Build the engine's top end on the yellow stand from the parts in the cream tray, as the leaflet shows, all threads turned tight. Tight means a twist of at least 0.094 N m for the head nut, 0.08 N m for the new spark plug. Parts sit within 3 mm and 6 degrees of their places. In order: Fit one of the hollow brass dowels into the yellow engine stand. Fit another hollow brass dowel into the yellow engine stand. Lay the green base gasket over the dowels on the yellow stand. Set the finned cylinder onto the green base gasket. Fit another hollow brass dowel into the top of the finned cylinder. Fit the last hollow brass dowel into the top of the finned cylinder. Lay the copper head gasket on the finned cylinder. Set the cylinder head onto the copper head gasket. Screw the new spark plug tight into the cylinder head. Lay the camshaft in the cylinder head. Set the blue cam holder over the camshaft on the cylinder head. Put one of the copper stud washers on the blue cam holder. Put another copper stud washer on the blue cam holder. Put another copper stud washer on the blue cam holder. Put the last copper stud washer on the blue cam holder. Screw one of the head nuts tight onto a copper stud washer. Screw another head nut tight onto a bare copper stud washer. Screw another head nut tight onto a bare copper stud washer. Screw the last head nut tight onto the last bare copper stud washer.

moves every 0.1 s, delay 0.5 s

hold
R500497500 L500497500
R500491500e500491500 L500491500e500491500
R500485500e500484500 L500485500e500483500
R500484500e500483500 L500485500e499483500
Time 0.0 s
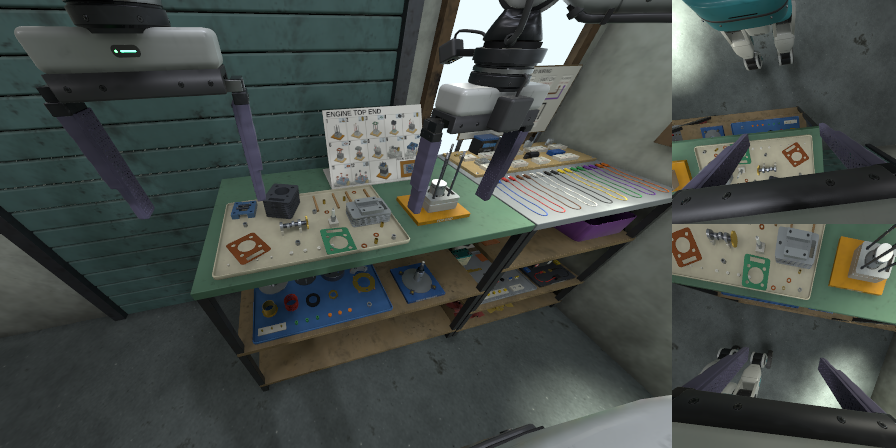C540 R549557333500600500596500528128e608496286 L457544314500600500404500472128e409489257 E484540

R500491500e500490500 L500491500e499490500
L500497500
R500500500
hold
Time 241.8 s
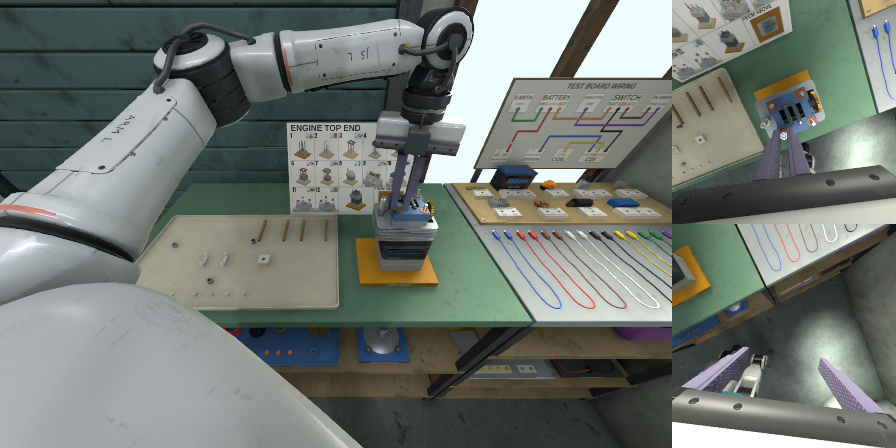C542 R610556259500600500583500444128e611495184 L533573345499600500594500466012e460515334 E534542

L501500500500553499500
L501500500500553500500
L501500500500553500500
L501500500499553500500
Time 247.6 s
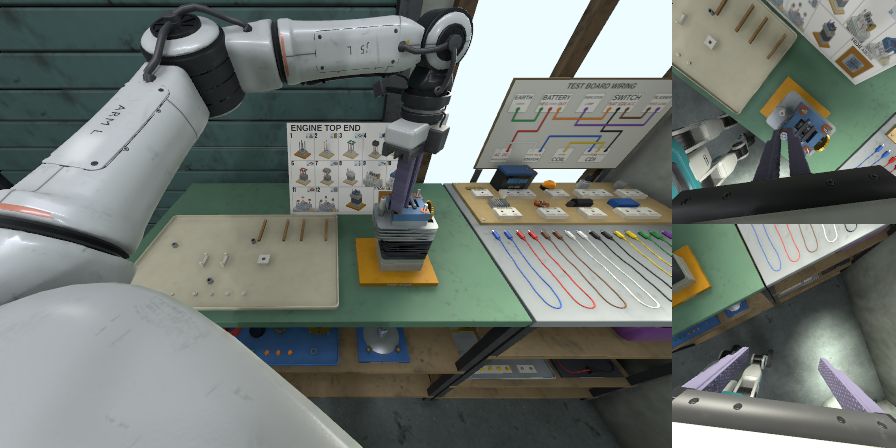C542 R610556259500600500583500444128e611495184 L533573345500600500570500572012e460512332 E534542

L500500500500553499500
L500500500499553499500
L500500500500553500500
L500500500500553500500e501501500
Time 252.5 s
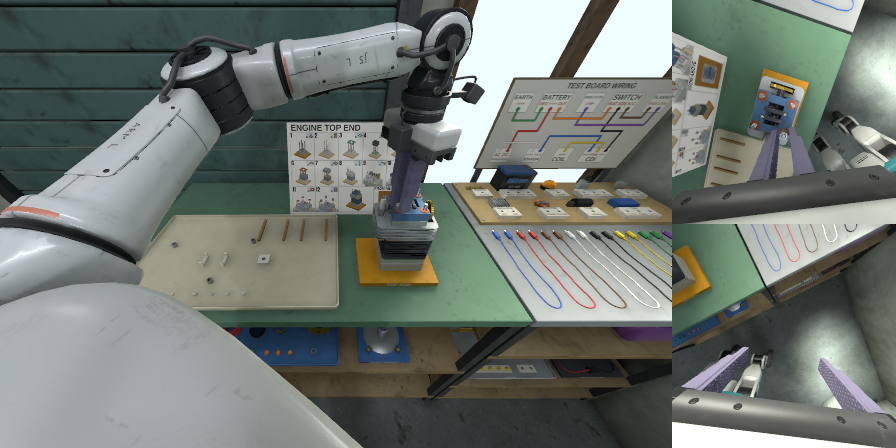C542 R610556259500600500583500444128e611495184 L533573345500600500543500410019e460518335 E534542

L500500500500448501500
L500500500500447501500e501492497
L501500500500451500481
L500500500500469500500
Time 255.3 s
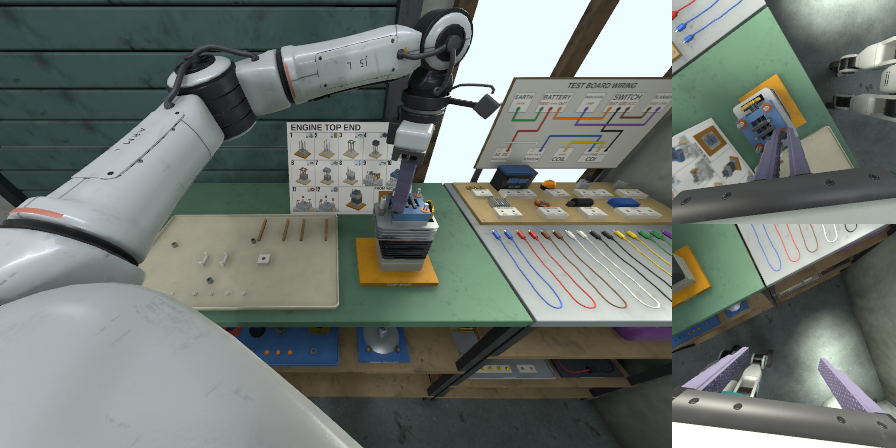C542 R610556259500600500583500444128e611495184 L533573345500600500451500413012e460521335 E534542

L500500499499553500500
L500499499499552500500
L500499499500552500500
L500499499500553499500e498499500
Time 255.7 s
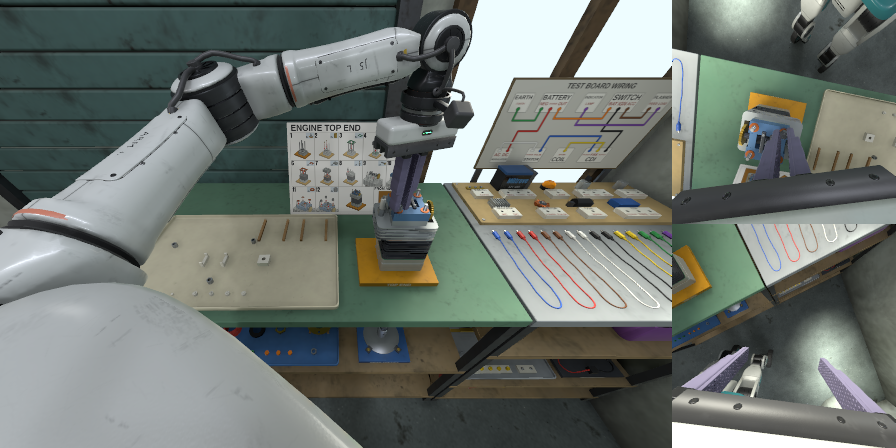C542 R610556259500600500583500444128e611495184 L533573346500600500406500466012e461522335 E534542

L500499499500550500500
L500499500500531500500
hold
hold
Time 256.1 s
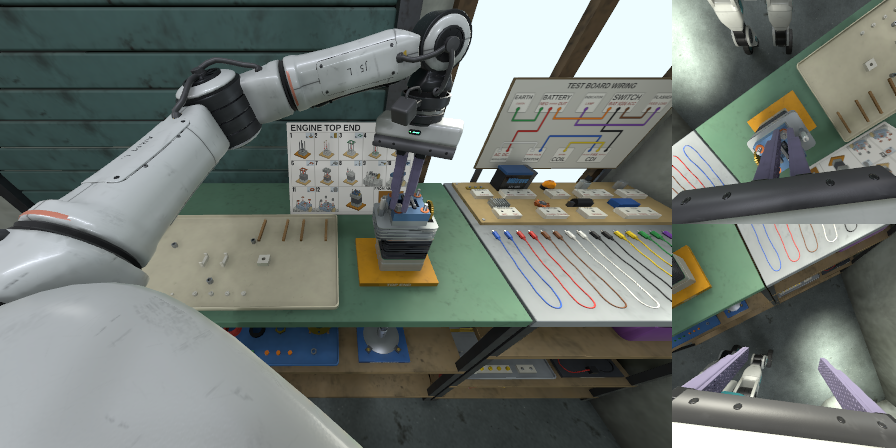C542 R610556259500600500583500444128e611495184 L533573345500600500415500552012e461524336 E534542

hold
hold
hold
L500498500
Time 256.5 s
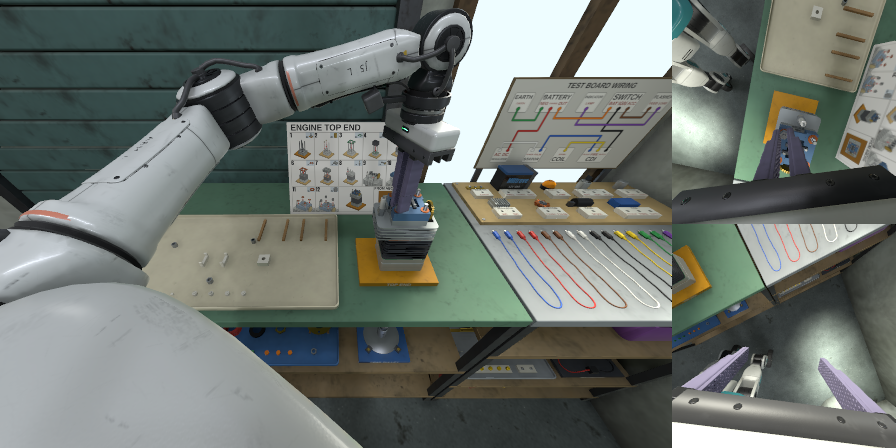C542 R610556259500600500583500444128e611495184 L533573345500600500463500593012e461524336 E534542

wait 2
L500498500500500500510
L500498500500496500507
L500498500500477500500
L500498500500457500500
L500498500500449500500
L500498500500448500500
L500498500500447500500
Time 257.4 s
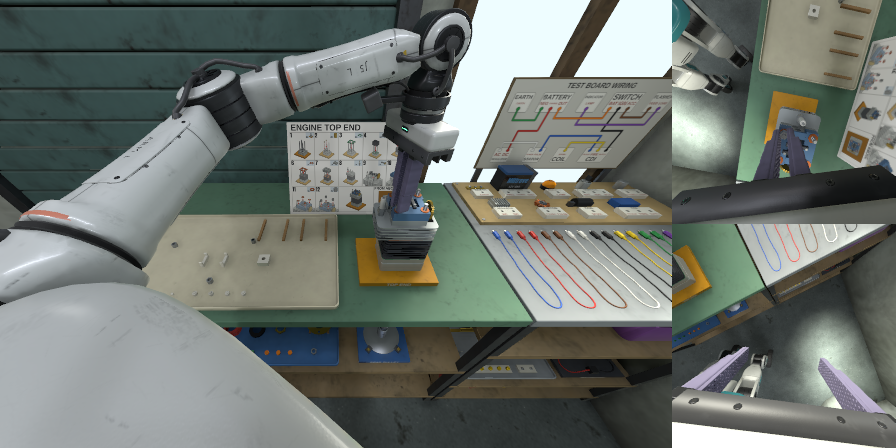C542 R610556259500600500583500444128e611495184 L533573345500600499466500594012e461524336 E534542

L500498499500447501500
L499501499500447501500
L500501500500447500500
L500501500500448500500e498494499
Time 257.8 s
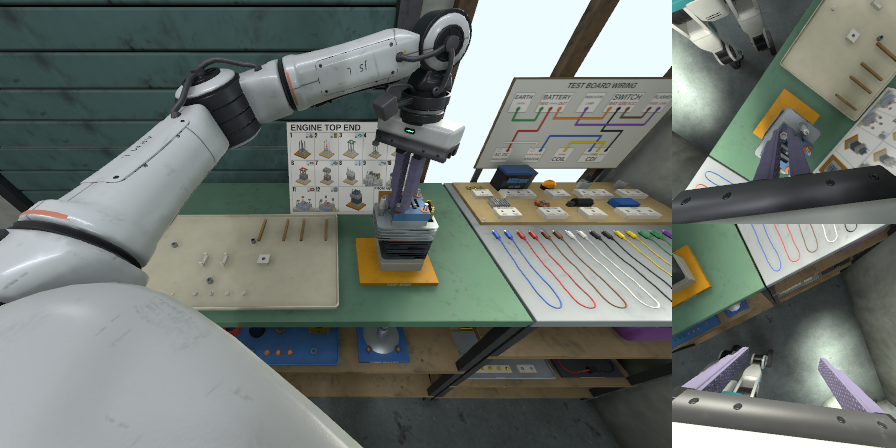C542 R610556259500600500583500444128e611495184 L533573345500600499423500563012e461524336 E534542

L500500500499448500500
L500500500500447500500
L500501500500447500500
L500500500500447500500
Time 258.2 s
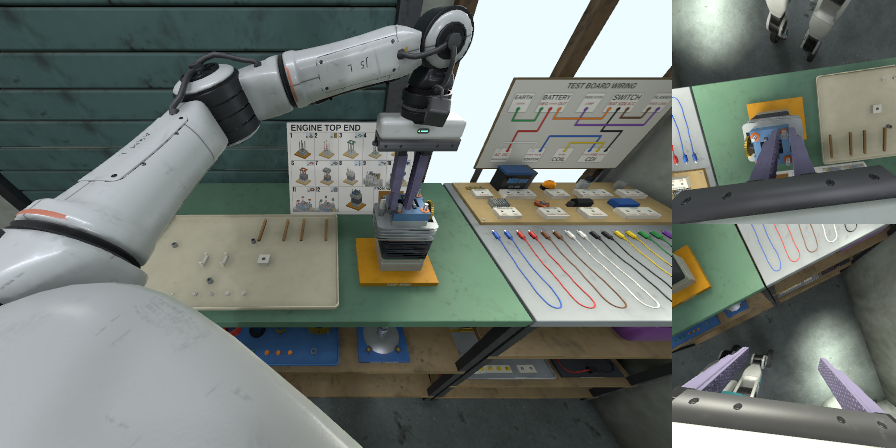C542 R610556259500600500583500444128e611495184 L533573345500600500401500488019e461522335 E534542

L500500500500447500500
L500500500500447500500
L500500500500448500500e499493498
L500500500500448500500
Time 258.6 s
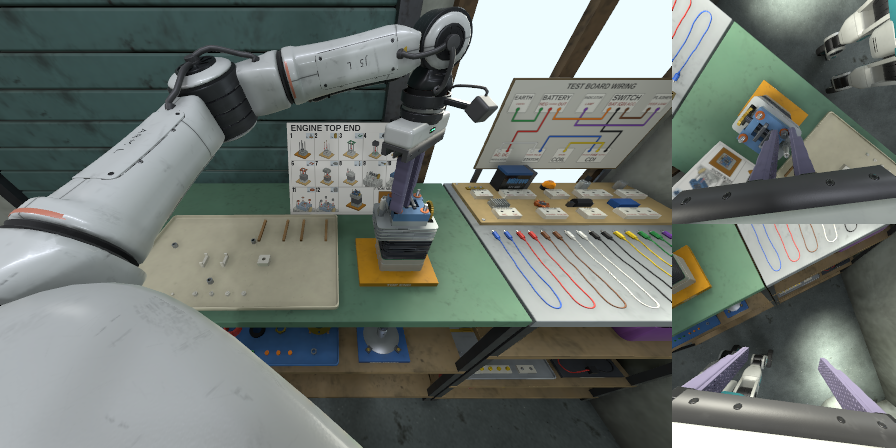C542 R610556259500600500583500444128e611495184 L533573345500600499432500427019e460521335 E534542

L500499500500447500500
L500499500500447500500
L500500500500447500500
L500501500500447500500
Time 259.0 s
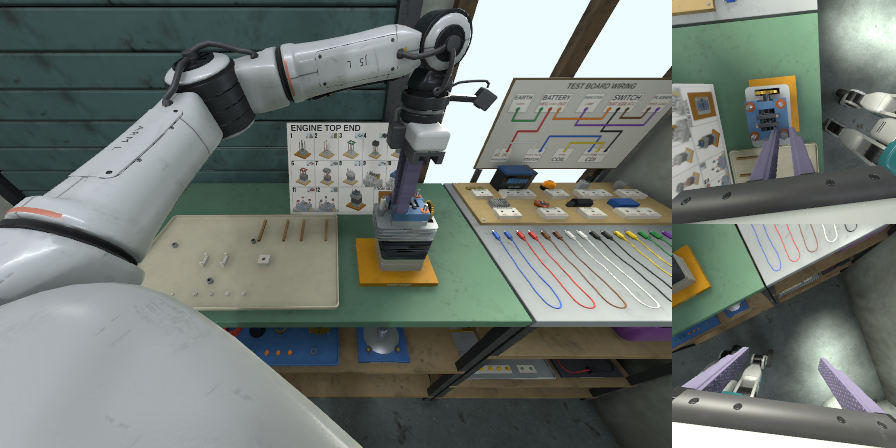C542 R610556259500600500583500444128e611495184 L533573345500600500515500401019e460519335 E534542

L500500500500448501500
L500500500500448501500
L500500500500447500500e499491497
L500500500500447500500
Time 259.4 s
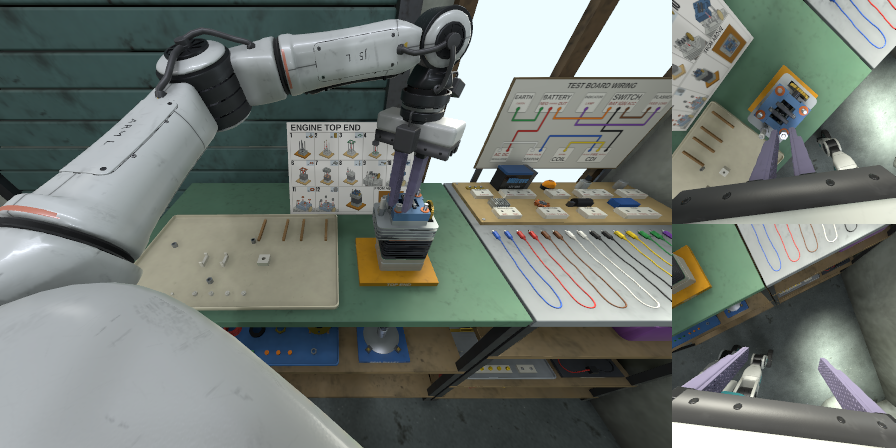C542 R610556259500600500583500444128e611495184 L533573345500600500582500442019e460516334 E534542

L500499500500451500481
L500500500500469500500
L499500500500489500500
hold
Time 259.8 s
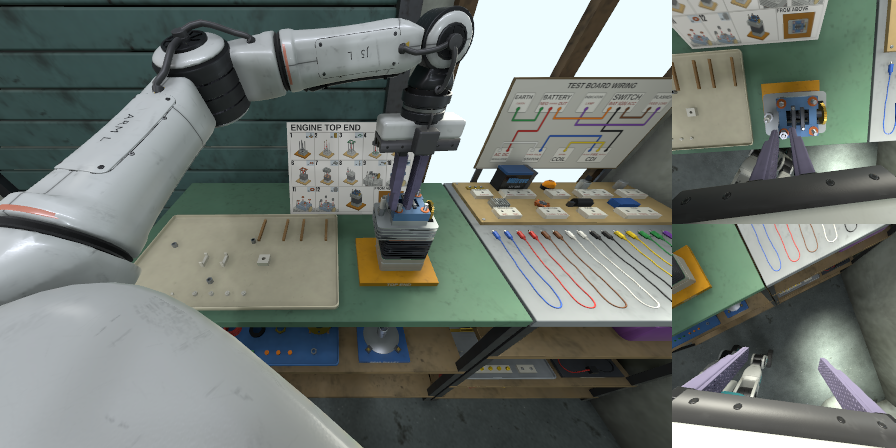C542 R610556259500600500583500444128e611495184 L533573345500600500600500508019e460515333 E534542

L500500500500504500500
L500500500500523500500
L500500500500543500500
L500500500500551500500
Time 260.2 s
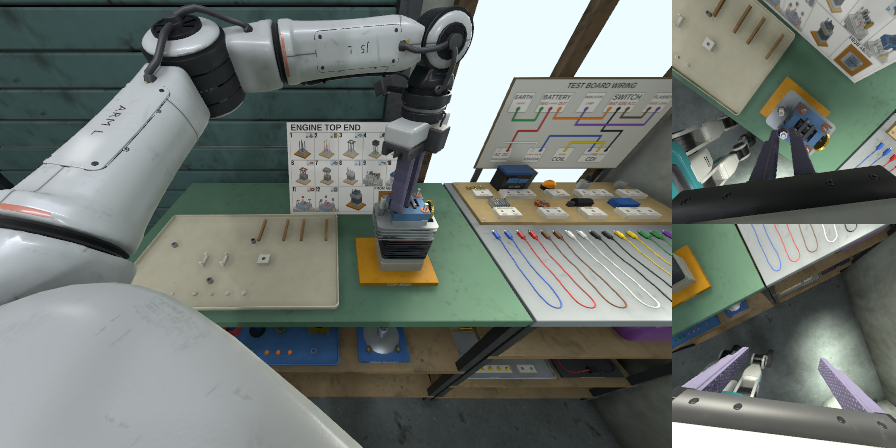C542 R610556259500600500583500444128e611495184 L533573345500600500566500575018e460512332 E534542

L500500500500552500500
L500500500500553500500
L500500500500553499500
L500500500500553499500
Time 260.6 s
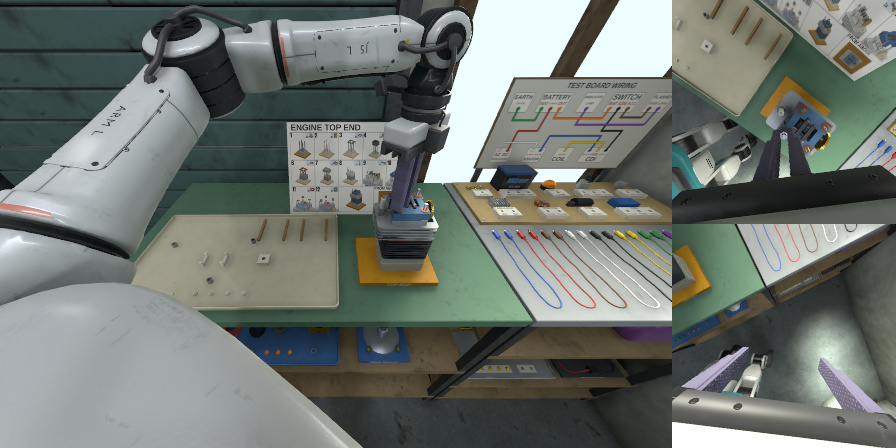C542 R610556259500600500583500444128e611495184 L533573345500600500575500566013e460512333 E534542

L500500500500553500500
L500500500500553500500e501502501
L501500500500553500500
L501500500500553500500
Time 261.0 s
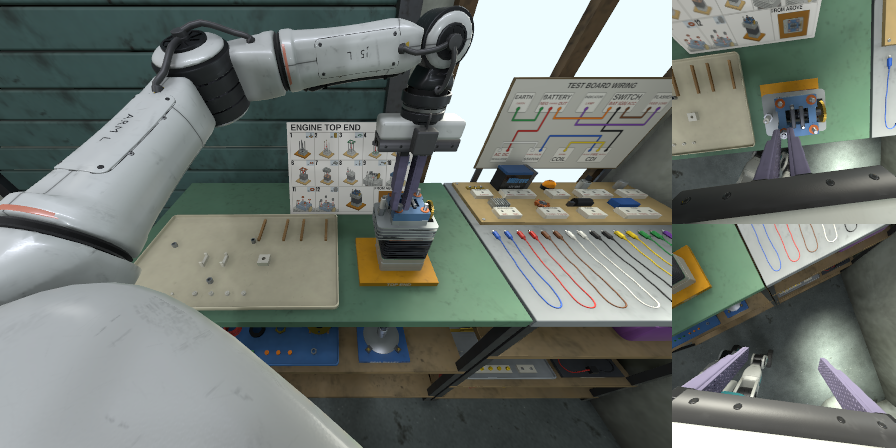C542 R610556259500600500583500444128e611495184 L533573345500600500600500503012e460515334 E534542

L501500500500553500500
L501499500499553499500
L501499500499553499500
L501499500500553499500
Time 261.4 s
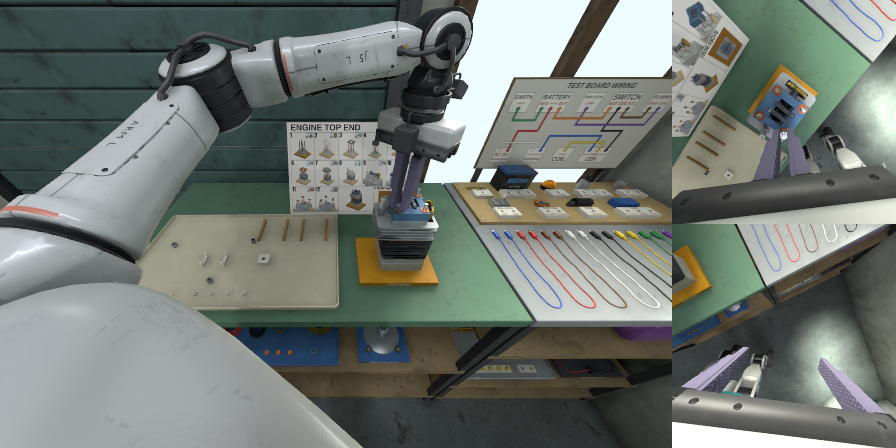C542 R610556259500600500583500444128e611495184 L533573345500600500564500423012e460517334 E534542

L501499500500553500500
L501499500500553500500
L501499500500553499500e499500500
L500499500500553499500
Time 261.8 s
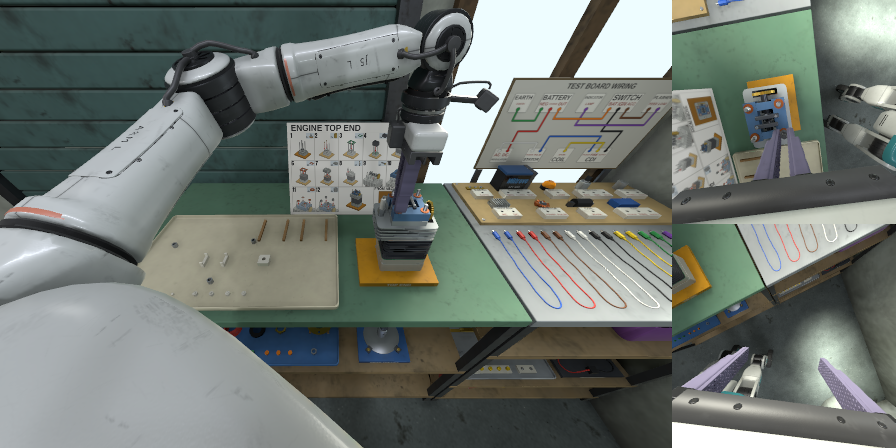C542 R610556259500600500583500444128e611495184 L533573345499600500499500400012e460520335 E534542

L500499500500553499500
L500499500500553500500
L500499500500553500500
L500499500500553500500
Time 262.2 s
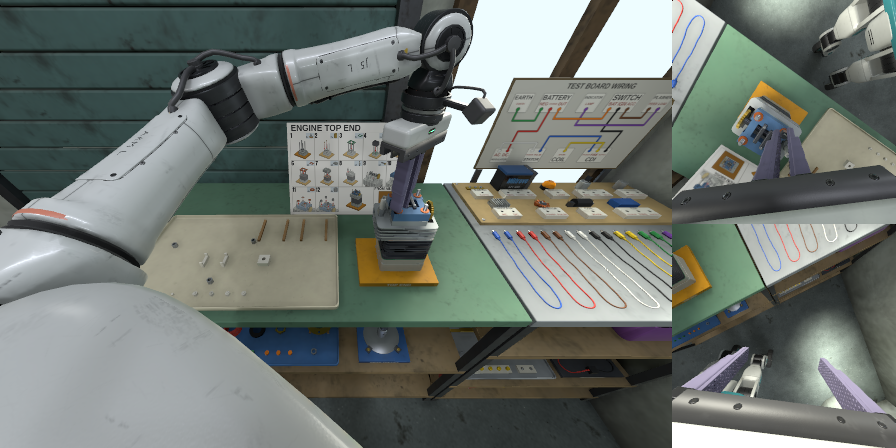C542 R610556259500600500583500444128e611495184 L533573345499600500420499439012e461522335 E534542

L500499500500553500500
L500499500500553500500
L500499500500549500500
L500499500500531500500
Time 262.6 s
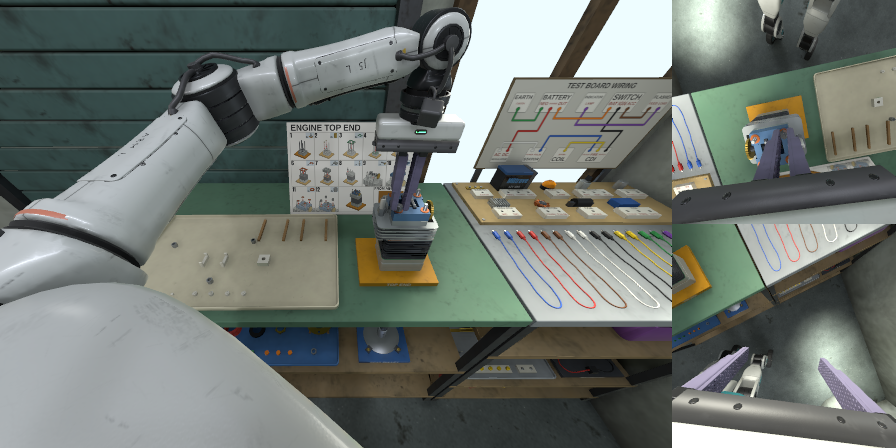C542 R610556259500600500583500444128e611495184 L533573345500600500401500516012e461523335 E534542

hold
hold
hold
L500499500500501500510
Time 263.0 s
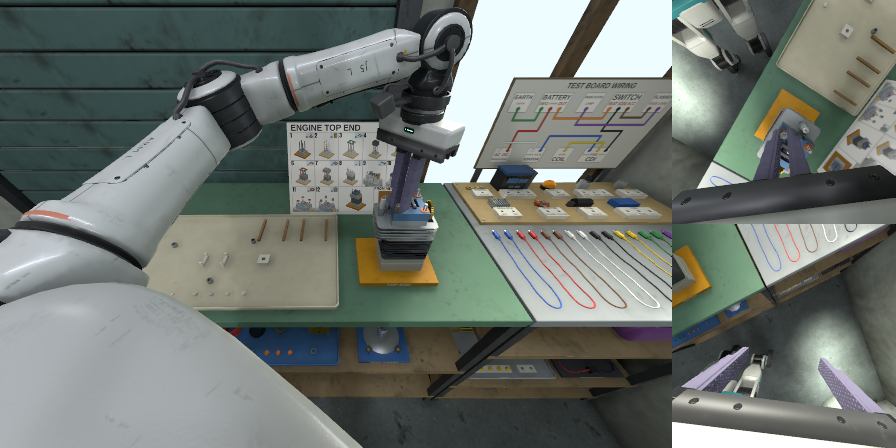C542 R610556259500600500583500444128e611495184 L533573345500600499443500582012e461524336 E534542

L500499500500501500509
hold
hold
hold
hold
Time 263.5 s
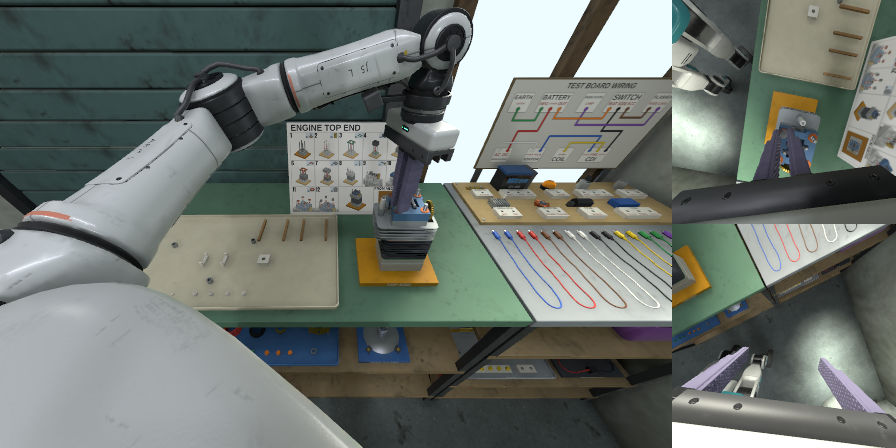C542 R610556259500600500583500444128e611495184 L533573345500600499466500594013e462525336 E534542

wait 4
L500501500
hold
L499501500
hold
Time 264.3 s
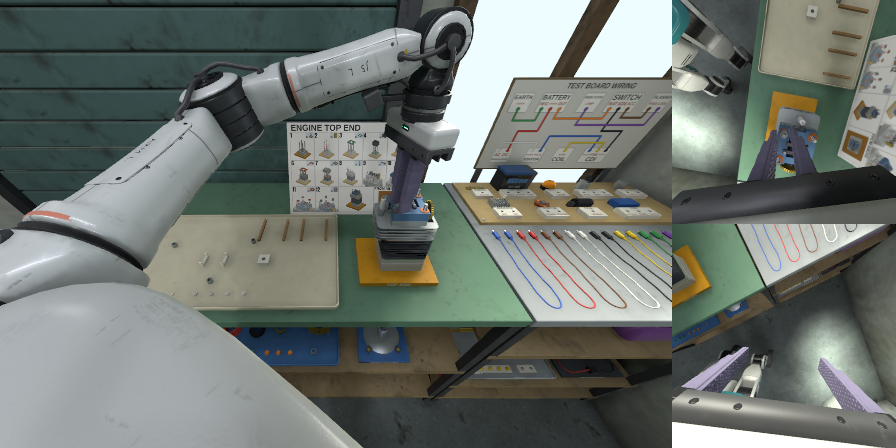C542 R610556259500600500583500444128e611495184 L533573345500600500467500594022e462525336 E534542

hold
L501499500500477500500
L501499500500455500500e498494499
L500499499500448500500
L499499500500447500500
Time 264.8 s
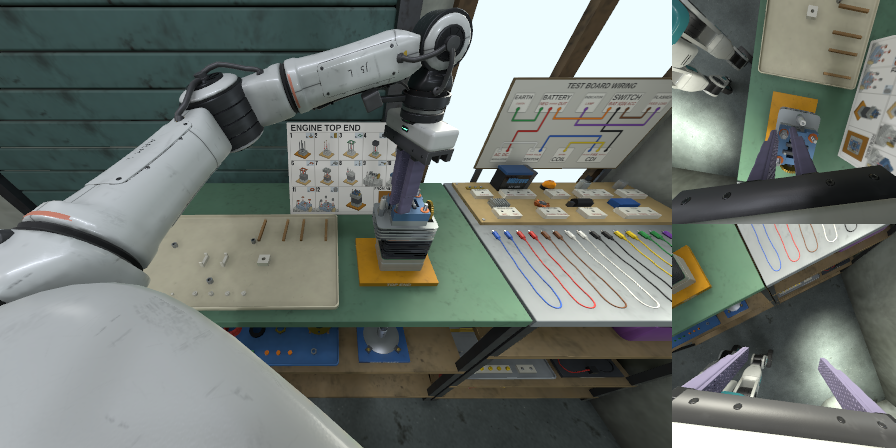C542 R610556259500600500583500444128e611495184 L533573345500600499467500594022e461525336 E534542

L500498500500447500500
L500499500500447500500
L500499500500447500500
L500499500500447500500
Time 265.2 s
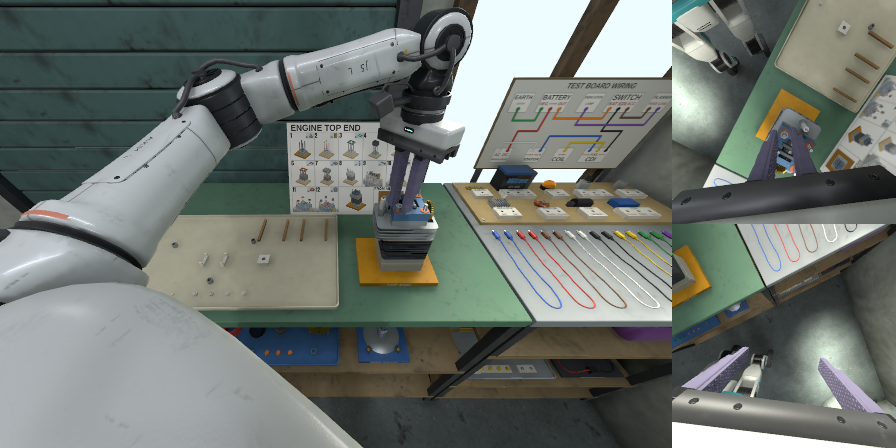C542 R610556259500600500583500444128e611495184 L533573345500600499431500572022e461524336 E534542

L500499500500447500500
L500499500500447500500
L500498500500447500500e499492498
L500498500500447500500
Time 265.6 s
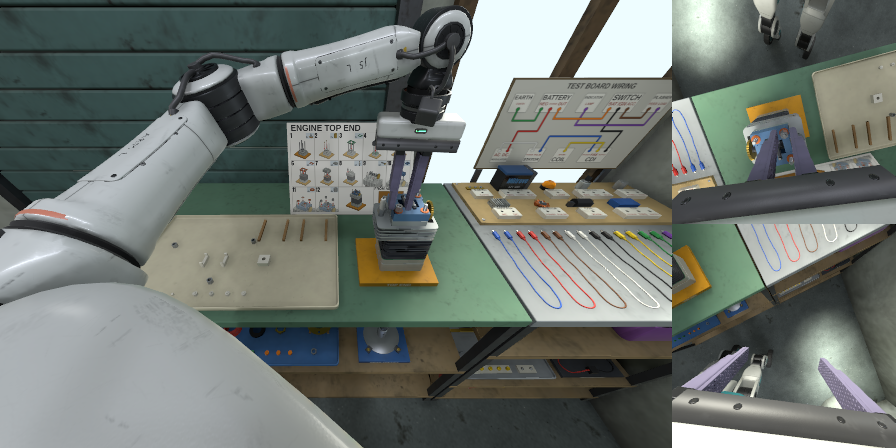C542 R610556259500600500583500444128e611495184 L533573345500600500400500500022e461523336 E534542

L500499500500447500500
L500499500499447500500
L500499500499447500500
L499498500500450500503
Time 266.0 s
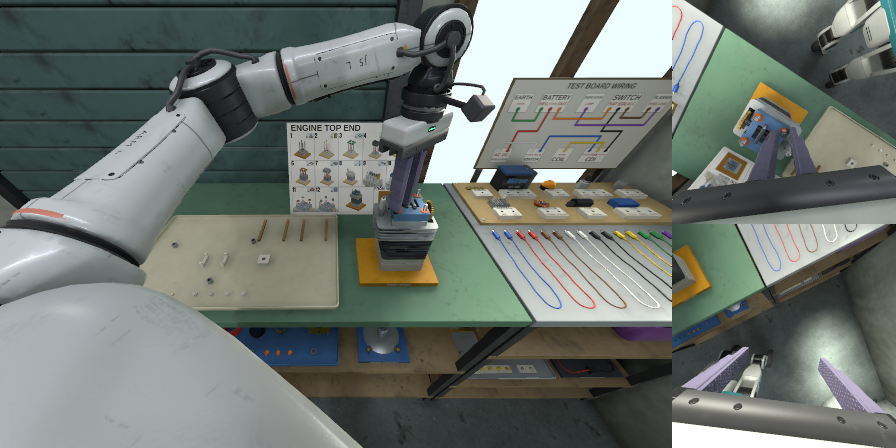C542 R610556259500600500583500444128e611495184 L533572345500600500424500435022e461521335 E534542

L495491499501468500500
L488486499500486500500
L475490498500489500500
L463498497500485500500
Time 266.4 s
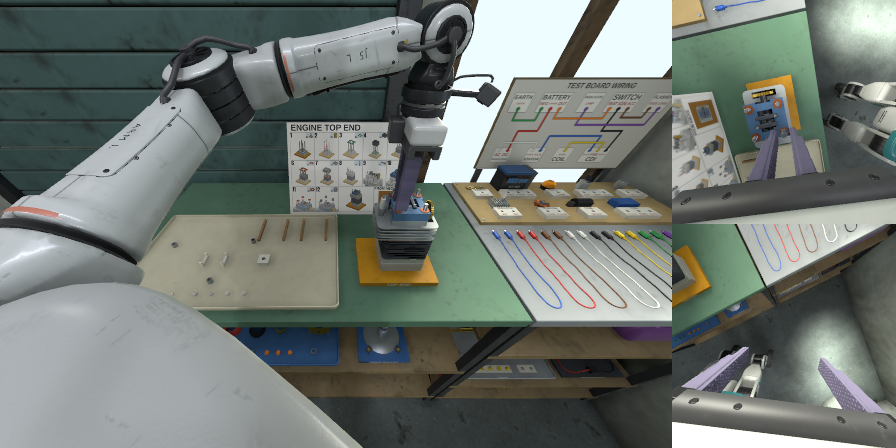C542 R610556259500600500583500444128e611495184 L533571345500600499505499400022e460518335 E534542

L456505496500483500500
L455510496499483500500e455504499
L460512496499483501500
L465512497499482501500
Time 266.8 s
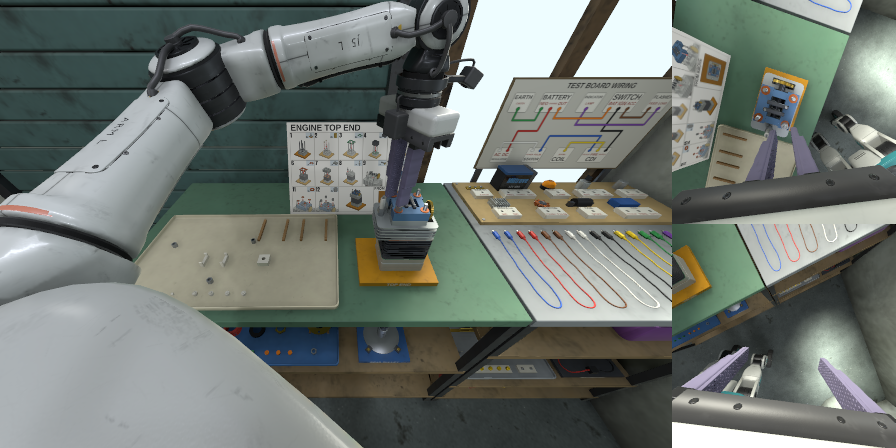C542 R610556259500600500583500444128e611495184 L529567345500600500546500411025e458516334 E534542

L466513497500481501500
L464515497500481501500
L462517497500482500500
L460518497499482500500
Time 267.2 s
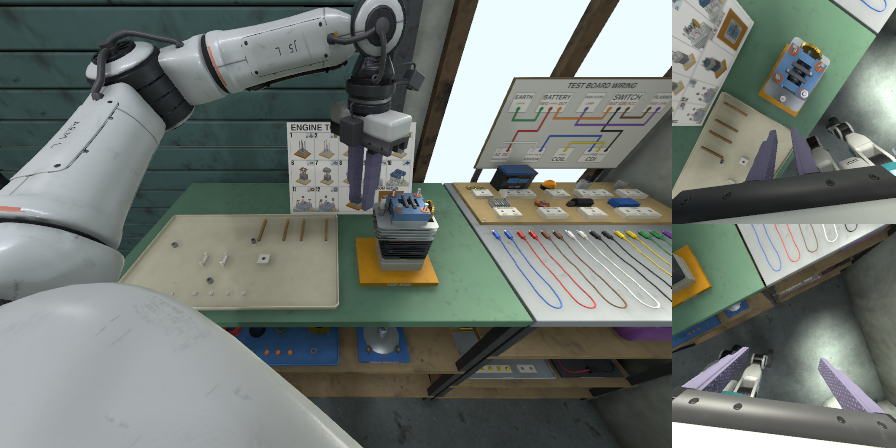C542 R610556259500600500583500444128e611495184 L511570343501600500567499426025e439517335 E534542

L459518496499481501500
L459518496500481501500
L460518497500481501500
L460518497500481500500
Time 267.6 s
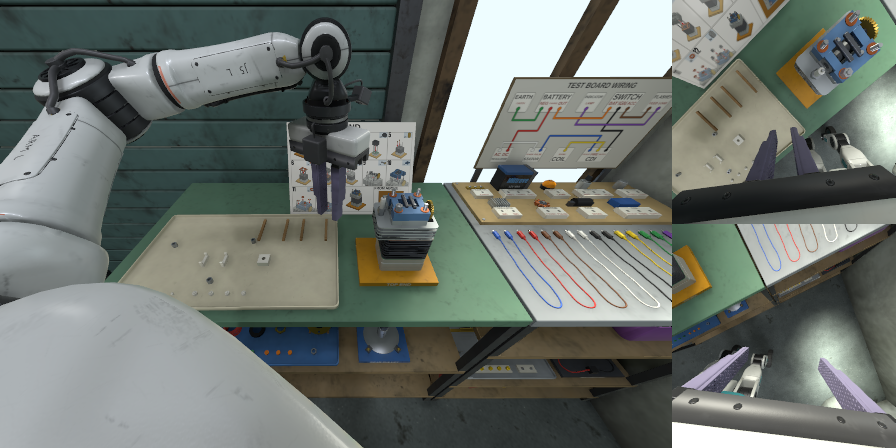C542 R610556259500600500583500444128e611495184 L495576342500600500585500448025e423521332 E534542

L460518497500481500500
L459518496499481501500
L459518496499481501500
L460518496500482500500
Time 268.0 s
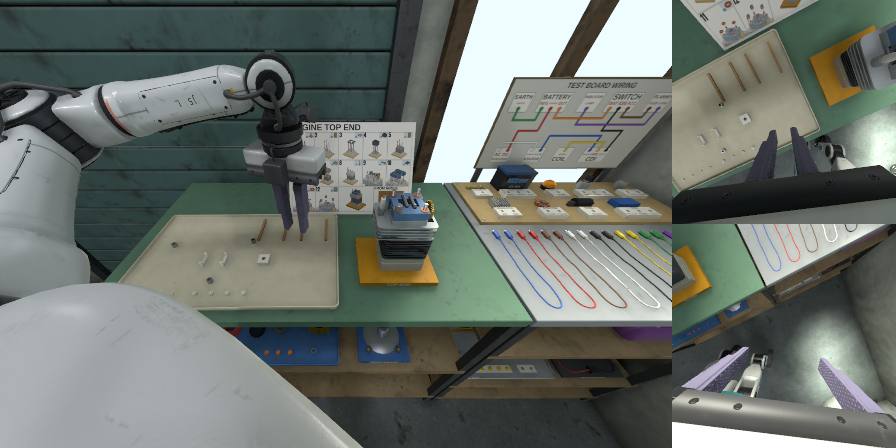C542 R610556259500600500583500444128e611495184 L477584340500600500597500474025e406528326 E534542

L460518496500482500500
L459518497500481501500
L459519497500481501500e482515464
L460518497500481501500
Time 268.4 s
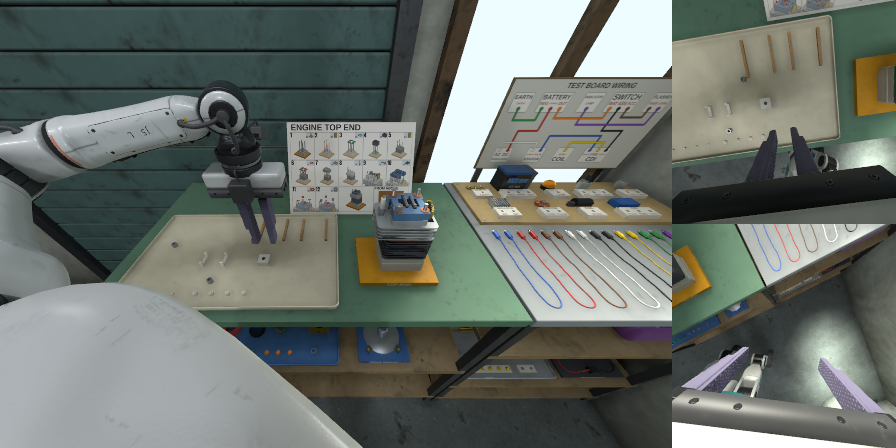C542 R610556259500600500583500444128e611495184 L459592339501600500600499504025e391535314 E534542

L460518496500481500500
L461519496500482501500
L468520497500485501500
L476522498500489500500
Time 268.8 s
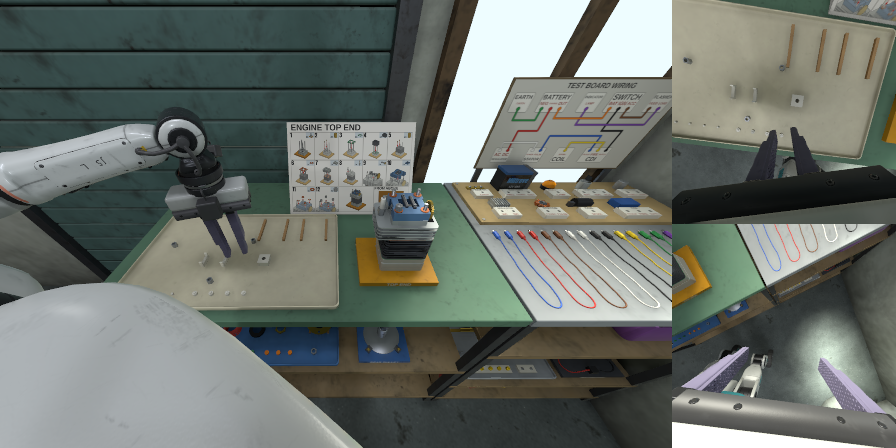C542 R610556259500600500583500444128e611495184 L441601337501600500595499532025e379542298 E534542

L487523500500494500500
L496522500e500503498
L500514500e500502500
Le500500500
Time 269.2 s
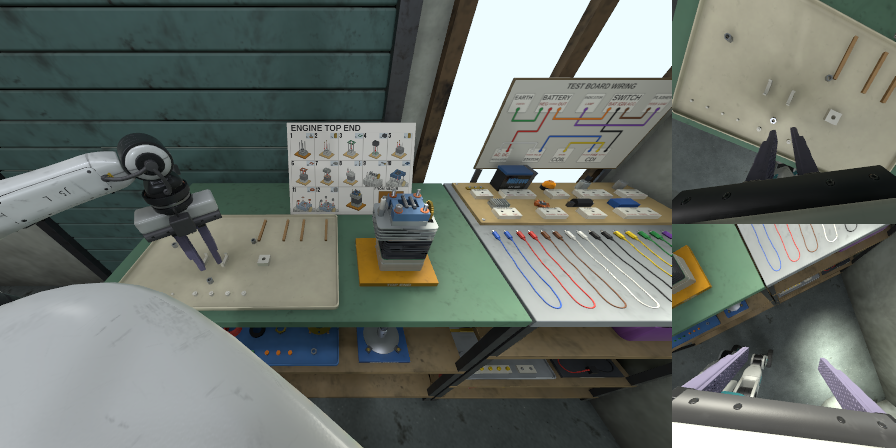C542 R610556259500600500583500444128e611495184 L426608336501600500584499555025e373547282 E534542

hold
hold
hold
hold
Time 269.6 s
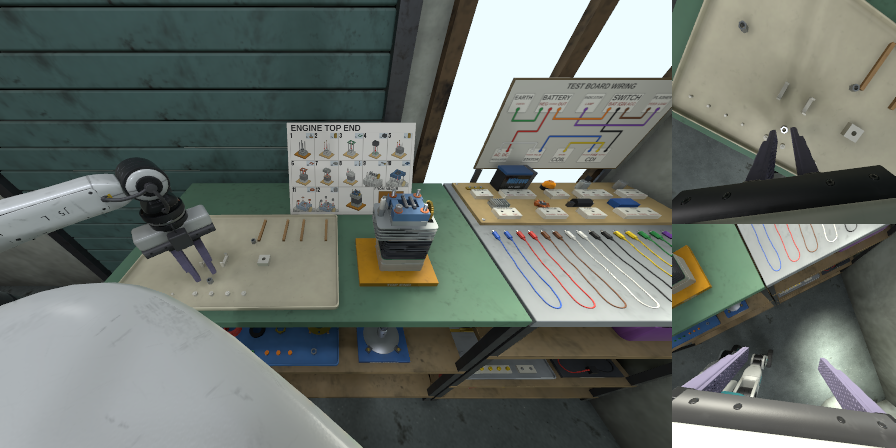C542 R610556259500600500583500444128e611495184 L419619335501600499577500563025e372548276 E534542

hold
L500507500500501500500
L500514501501502501500
L500515501
L500511500500500500500
L500506499
hold
